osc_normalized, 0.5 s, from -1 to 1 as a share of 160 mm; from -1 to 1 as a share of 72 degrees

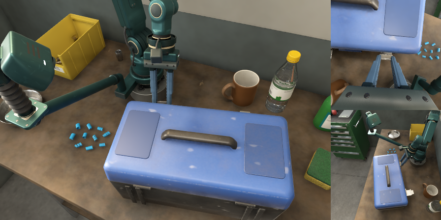R 142 -152 158, 9 -34 -94, -97 -25 0, 28. Camera 394 -548 687, -33 54 -77, 89 45 -8

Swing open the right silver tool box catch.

[-0.043, 0.163, -0.128, 0.051, 0.006, 0.005, 0.56]
